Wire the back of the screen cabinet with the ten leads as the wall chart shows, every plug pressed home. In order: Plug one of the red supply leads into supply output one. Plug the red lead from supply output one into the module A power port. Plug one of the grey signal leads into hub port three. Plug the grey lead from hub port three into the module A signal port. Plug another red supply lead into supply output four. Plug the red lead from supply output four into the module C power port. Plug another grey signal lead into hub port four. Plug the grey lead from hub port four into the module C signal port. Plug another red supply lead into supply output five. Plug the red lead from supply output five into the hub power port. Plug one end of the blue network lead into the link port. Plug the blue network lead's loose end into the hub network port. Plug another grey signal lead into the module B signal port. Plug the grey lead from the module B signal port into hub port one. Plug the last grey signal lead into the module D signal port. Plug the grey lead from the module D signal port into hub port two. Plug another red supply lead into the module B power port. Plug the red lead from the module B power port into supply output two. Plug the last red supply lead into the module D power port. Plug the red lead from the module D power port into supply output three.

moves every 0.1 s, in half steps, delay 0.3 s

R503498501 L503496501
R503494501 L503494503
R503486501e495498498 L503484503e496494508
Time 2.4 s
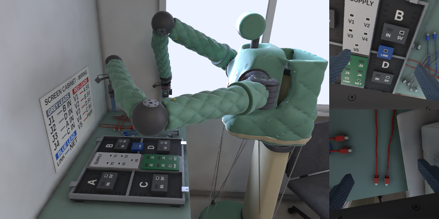C524 R506672653500600500505500600110e505522571 L443622534500600500505500600110e495580420

R501472502e495484498 L503472503e496480508
R503504501e490512501 L503502501e496508506
Re495530498 Le496528506
hold
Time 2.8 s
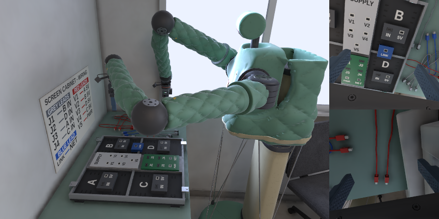C524 R506670653500600500506500600110e505521571 L443620534500600500505500600110e495580420

hold
hold
R505500502
hold
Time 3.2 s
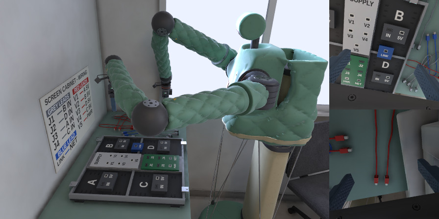C524 R506672653500600500506500600110e505522570 L442622533500600500505500600110e495581420

hold
B500502500
B500506500
B500513500
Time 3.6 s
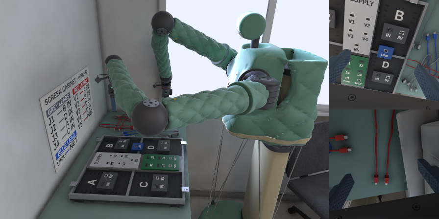C524 R507672653500600500505500600110e505522571 L443622534500600500505500600110e495580420

B500520500
B500527500
B500533500
B500539500
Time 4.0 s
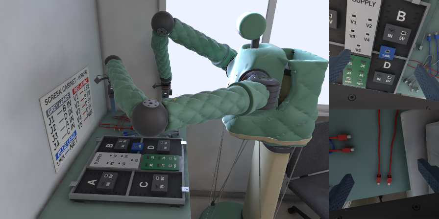C524 R506672650500600500505500600110e505522568 L443622531500600500505500600110e495580417

B500545501
B500550501
B500552500
B500554500
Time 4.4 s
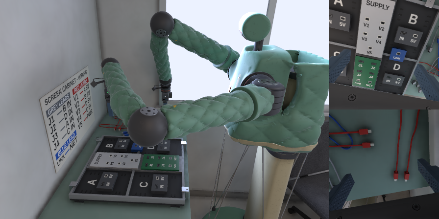C524 R506672635500600500505500600110e504522555 L442622516500600500505500600110e495580404

B500558501
B500557501
B500557501
B500557501
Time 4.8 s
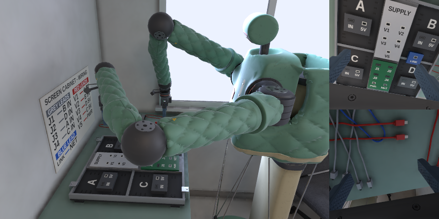C524 R504672613500600500505500600110e503522534 L441622494500600500505500600110e494580383

B500556501
B500552500
R503498501 B500547500
B500544501
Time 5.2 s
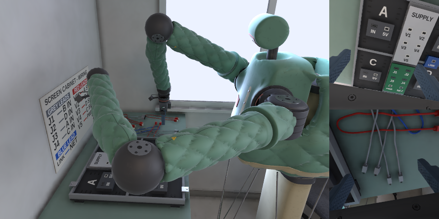C524 R503672589500600500505500600110e501522510 L439622470500600500505500600110e493580359

B500539501
B500533500
B500527500
B500519500
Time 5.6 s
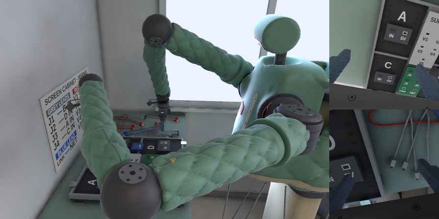C524 R502672570500600500505500600110e500522491 L439622451500600500505500600110e491580340

B500512500
hold
hold
hold
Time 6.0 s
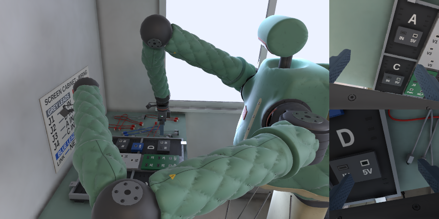C524 R501672561500600501505499600110e500522479 L438622441500600500505500600110e491580328

hold
hold
hold
hold
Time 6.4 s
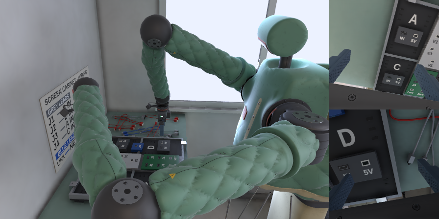C524 R501672560500600500505500600110e499522478 L438622441500600500505500600110e491580327

hold
hold
R519502536503504497500e488490551 L503496503
R534504568509508495500e480490577
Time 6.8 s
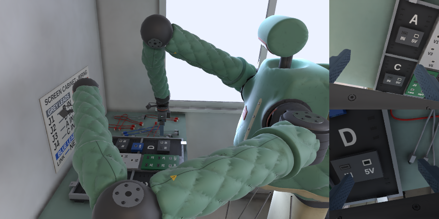C524 R501672559500600500505499600110e500522477 L438622440500600500505500600110e491580326

R548502596516510492500e473514562
R556498607525506487500e469546519
R569486624533504480500e465562504 L502498499
R580478637538504476500e461576503
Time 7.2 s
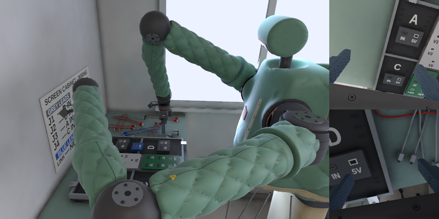C524 R505673568503600504508496600110e498519487 L438622440500600500505500600110e491580327

R588468643540504475500e460584506
R592460644541504473500e460590507
R598450642541502471500
R597442633540502469500
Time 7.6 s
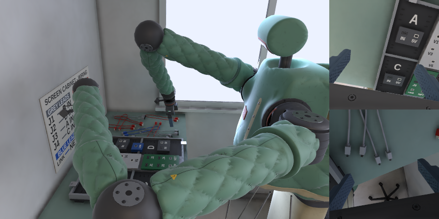C524 R519670594517595526510472596110e492528492 L438622440500600500505500600110e491580326

R602432628539500467500
R600422622539500467500e465628502
R598410612539500465500e468634505
R592408601536500464500
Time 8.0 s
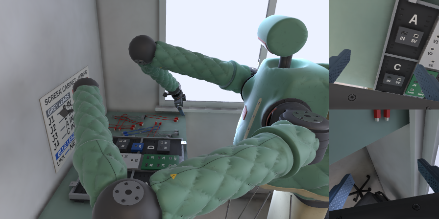C524 R536661618533582547504449586110e485542498 L438622440500600500505500600110e491580326

R560436564523498475500
R526476527511498490500
R508492506
hold
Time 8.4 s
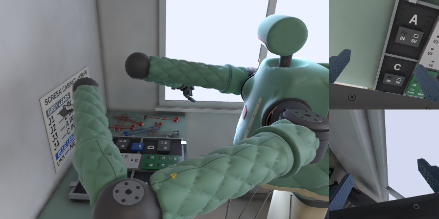C524 R556642643552555566487428569110e479560504 L438622440500600500505500600110e491580326

hold
R504492501 L503490501
R505482502e498532475 L503480503e494490508
R505468502e497518478 L503466503e493478509
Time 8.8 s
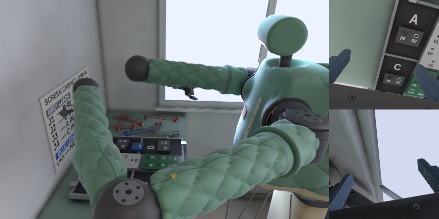C524 R557641644552552568486427567110e478563505 L438622440500600500505500600110e491580326

R506456504e497502480 L503454503e493466509
R505450502e497500478 L503448501e493462509
R505448502e498498475 L503446501e494460508
R505454502e497502478 L503450501e494464508
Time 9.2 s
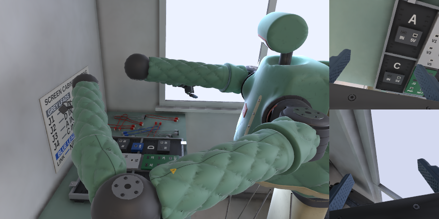C524 R557636644552552568485427567110e479561504 L438617440500600500505500600110e491577326

R505456502e497500480 L503454501e493464509
R505458502e497502480 L503456501e494464508
R505464502e497506480 L503462503e494468508
R505464502e495508480 L503462503e494472508
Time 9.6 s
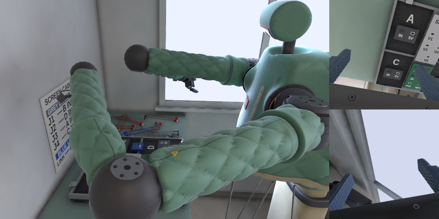C524 R557627644552552568486427567110e479552503 L438607440500600500505500600110e491568326

R505456502e497502478 L503454503e493464509
R505452502e497498478 L503450501e494460508
R505454502e497500480 L504452501e494460508
R508454504e497500480 L504450501e493460509
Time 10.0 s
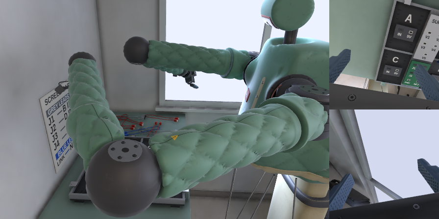C524 R557619644552552568486427567110e479544504 L438600440500600500505500600110e491560326

R506458504e497502480 L503454501e493464509
R505464502e497510478 L503462501e493472511
R505460502e496508476 L503460503e493470511
R505456502e497504478 L501454504e493464511
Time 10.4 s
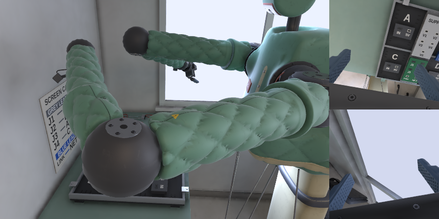C524 R557610644552552568486427567110e479534504 L438591440500600500505500600110e491550326

R505464502e495504480 L503460503e493466509
R506476504e496514482 L504472501e492474507
Re495532480
hold
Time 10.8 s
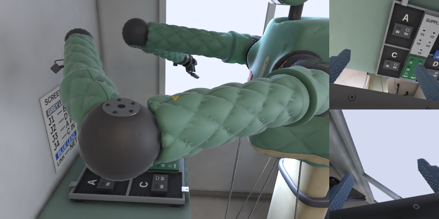C524 R557601644552552568486427567110e479526504 L438582440500600500505500600110e491542326

R505496502
hold
hold
R520484516504500492500 L507494508501486496500
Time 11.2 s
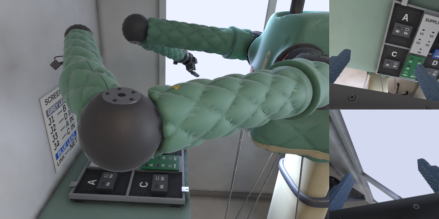C524 R557599644552552568486427567110e478522504 L438580440500600500505500600110e492538326

R535466532511498483500 L512494515499468492500
R547446549518494473500 L517496524500452487500
R553426562523492462500e494650500 L516496528504442486500
R555402568526492453500e501692502 L517496530505438483500
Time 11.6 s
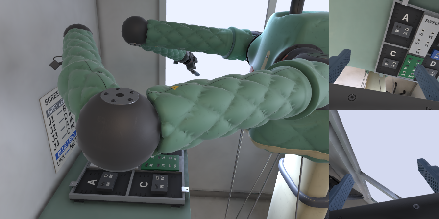C524 R559597646554548569483426565110e478524504 L439580441502600500498500600110e491538326

R548386566528490446500e509716501 L519494529507440485500
R534376556529490443500e525730504 L519494529508442487500
R515378543527490444500e540730505 L517494526509444488500
R501374534526488442500 L516494526511444488500
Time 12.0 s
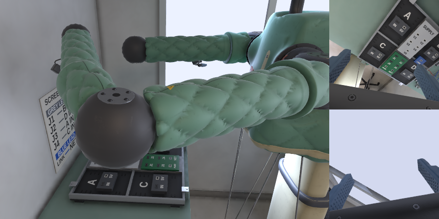C524 R569581658560521577459425552110e476544508 L441580446512599505459500591110e489540329

R483382523525488443500 L514496527511446490500
R469386513524490441500 L512496528511446490500e501516496
R451396504524490441500 L512494528512446492500e502510495
R437406495522492442500 L511494526514444493500e505510490
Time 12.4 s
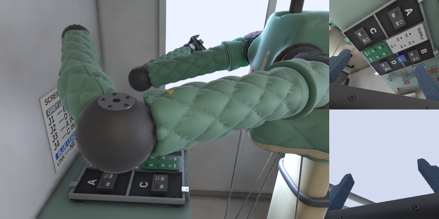C524 R570557666555484582429440536110e480577513 L444579452516597518426500567110e490541329

R426414488522492442500 L511494526515446495500
R411426476522494442500 L509492526516448497500
R402440467521494440500 L509494526514448497500
R393456459519494440500 L506494523514450497500
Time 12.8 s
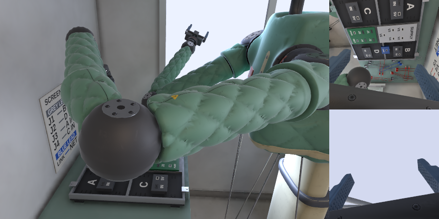C524 R559537667537453580408469524110e493610518 L446579457511594532406500534110e491543326

R387474450520496442500 L506496517511460500500
R385488443521498444500 L505496513509468501500
R385506438521498446500 L504496511507478502500
R385522430521498446500 L503496508504488501500
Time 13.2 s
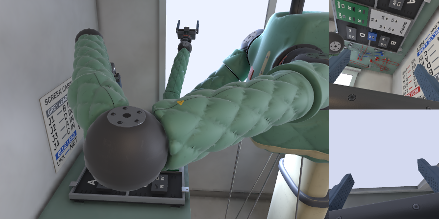C524 R539526659510432573402506519110e513638523 L447578462500590543400501498110e494544323

R384540422521500446500
R389558412525502449500
R396576403525502451500
R411592397527502455500
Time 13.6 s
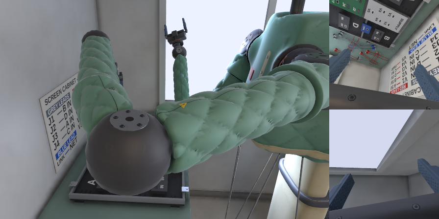C524 R515528646483424563410539522110e540659528 L447578464493589546401500485110e495545321

R429598393527504461500e679544529
R451598394527504467500e676530536
R469602392529502473500e674520539
R486606386530502477500e673510541
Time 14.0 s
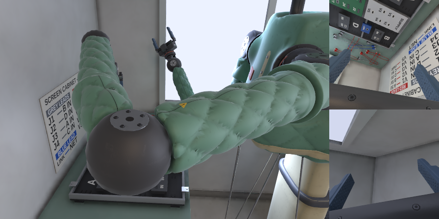C524 R495544626459424551427561532110e572673531 L447578464493589546401500485110e494545322

R506602384531502485500
R525600377531500491500
R543600368533494497500
R557594366532490501500
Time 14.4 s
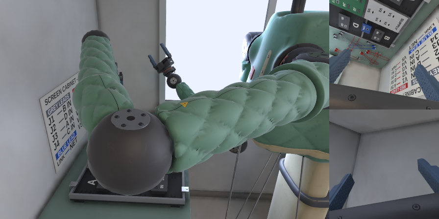C524 R489563607448424539439565545110e607678536 L447578464493589546401500485110e494545322

R568590368530486502500
R579586369529482505500
R588578370528478507500
R597572371524476509500
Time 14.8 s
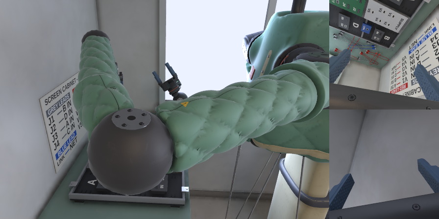C524 R498585577444419518439555557110e642673544 L447578464493589546401500485110e494545322

R607566376522474509500e594440552
R615560380521470512500e584438553
R624552383521466512500e574434559
R630546387520464514500e562432563
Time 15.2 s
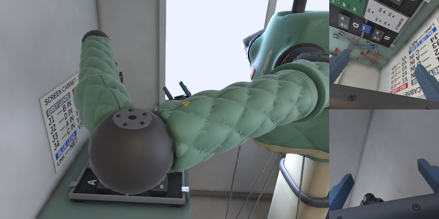C524 R516601551447415496429542556110e669661554 L447578464493589546401500485110e494545322

R636540393516462516500e549436568
R633534401516462516500e534442567
R617526415514464516500e518456559
R593516432513470514500
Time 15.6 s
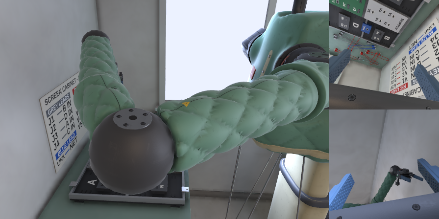C524 R541612528457414474415530543110e687647565 L447578464493589546401500485110e494545322

R561510451511478513500
R543508464510484509500
R524504479506490506500
hold
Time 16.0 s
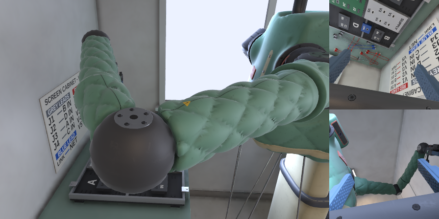C524 R562617512472413459405519525110e693636575 L447578464493589546401500485110e494545322

hold
hold
hold
hold
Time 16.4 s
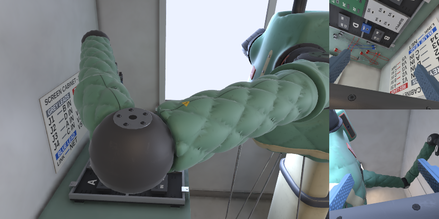C524 R566618508478414454403515520110e692635580 L447578464493589546401500485110e494545322

R504496499 L506496498e498484501
Le500482500
hold
hold
hold
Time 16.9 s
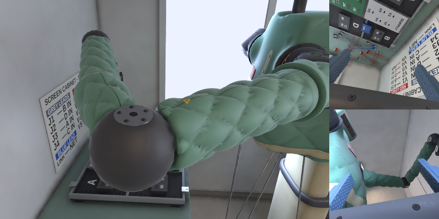C524 R566618508478414454403514520110e692635580 L447578464493589546401500485110e494544322

L502496499
B501497497
B502490492
B503481486
B505472479
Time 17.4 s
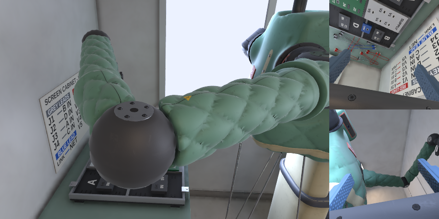C524 R566618508478414454403514520110e692634580 L448578464493589546401500485110e495543321

B506463472
B507457467
B508450462
B509446458
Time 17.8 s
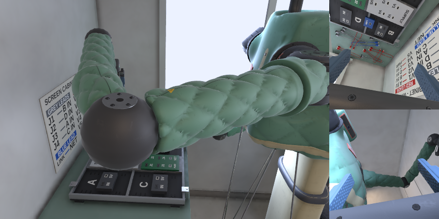C524 R568617519476414455404514524110e696634584 L447577480495589546401500490110e488542334

B509442455
B509439453
B509438452
B509440453
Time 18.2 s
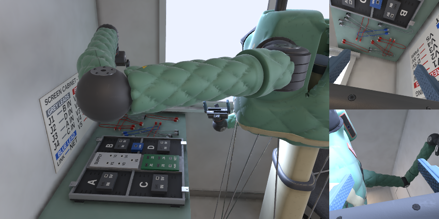C524 R573618547471414458407515535110e706634596 L448578522501589546400500501110e474542368

B509440453
B509442456
B508447459
B507453464
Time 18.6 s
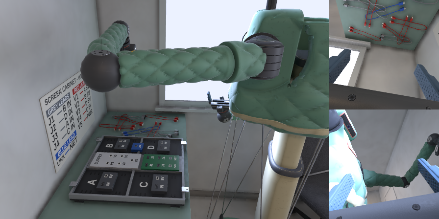C524 R583618578466414462413514547110e722634609 L457578570507589546401500514110e462542414

B506460469
B506466474
B504475480
B503484487
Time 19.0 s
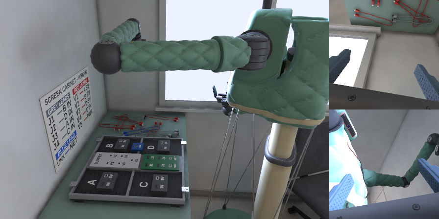C524 R595618604462414467418514556110e737634618 L469578610512589544403500525110e456542455

B501492494
hold
hold
hold
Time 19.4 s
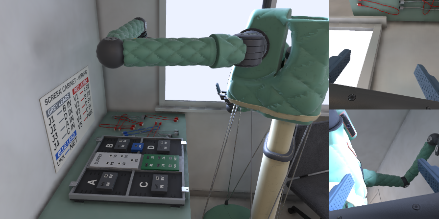C524 R602618614460414469421514560110e745635622 L475578626514589544405500530110e455543476

hold
hold
L496510501498510507460
L489526498495524515460
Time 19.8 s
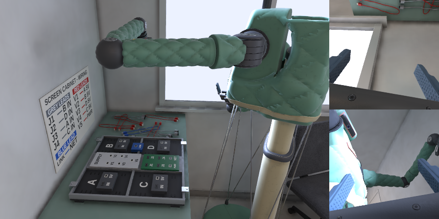C524 R601617613460414468422514560110e746634623 L475577626514589544405500530110e455542477

L477544495493538522460
L468556494490550527460
L464566494487560530461
L462570494485564531500e496510531
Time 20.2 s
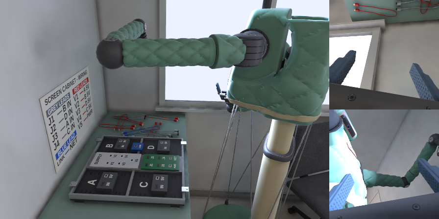C524 R602618614460414469422514560110e746634623 L474580626513590541407496537093e455543478

L462570494485566529500e496504531
L462572494485568529500
L462574494481570526500
L462568494480570522500
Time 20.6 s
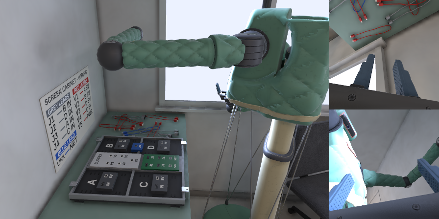C524 R601618614460414469421515560110e746634623 L466593625509595529431485571033e454546483

L461572492479570518500e498510549
L461570492477568514500e499508551
L461570492476570510500e499510553
L461572492475570507500e500512555
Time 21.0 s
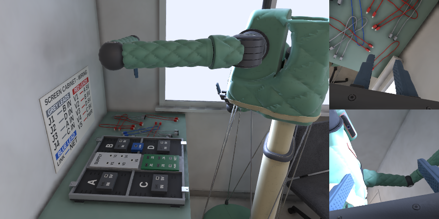C524 R602618614460414469421514560110e746635623 L457611624502599512482489598033e453548491

L459570491472570505500
L459568493472568504500
L461568492470568500500
L461570492468566494500e508518571
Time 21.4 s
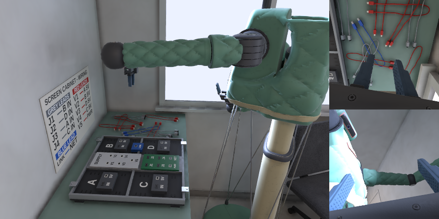C524 R601618614460414469421514560110e746634623 L448626623498600495532506595033e453549500

L461572490467566490500e510518577
L459572491466566487500e513524580
L461572490464562483500e517534585
L459574491462562477500e523540590
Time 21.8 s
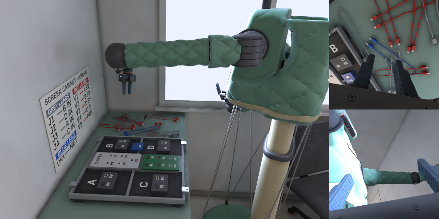C524 R602618614460414469421515560110e746634623 L440641622493597475572522566033e454552512

L459572491461558473500e529544596
L461572490460554471500e535552606
L463572492462546469500
L470566492467534471500
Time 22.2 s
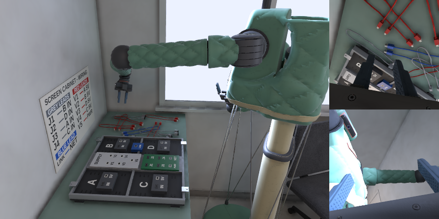C524 R602618614460414469421515560110e746634623 L431657620491589455595521522033e457558528

L481562494476522481500
L494550496
L501528496
hold
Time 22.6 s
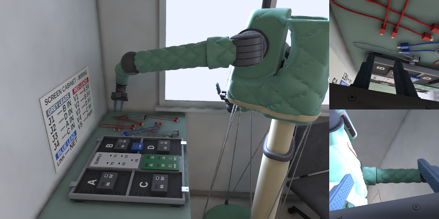C524 R602618614460414469421515560110e746634623 L424670619493578437600503492033e464569547

hold
L501498497
hold
hold
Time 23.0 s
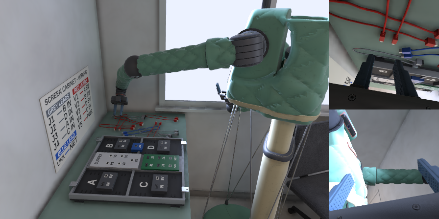C524 R602618614460414469421514560110e746634622 L423677619492575434599500488033e467574551

L502498499
L502498499
hold
hold
